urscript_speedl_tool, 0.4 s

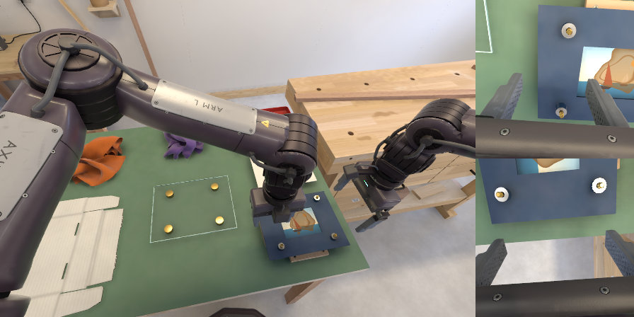R 291 529 278, -18 98 -3, -18 0 98, 110. L 83 526 241, 0 100 0, 99 0 14, 70. Base. Head 2 50. Camera 600, 0 77 64, 100 0 0

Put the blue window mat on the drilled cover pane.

speedl(in_tool([-0.012, -0.002, 0.012, 0.00, 0.00, 0.00]), a=5) # right
rq_move(0) # right
speedl(in_tool([-0.004, 0.012, 0.007, -0.01, -0.01, -0.07]), a=5) # left
rq_move(93) # left
set_base([0.000, 0.000, 0.000])
set_head([0.00, 0.00])
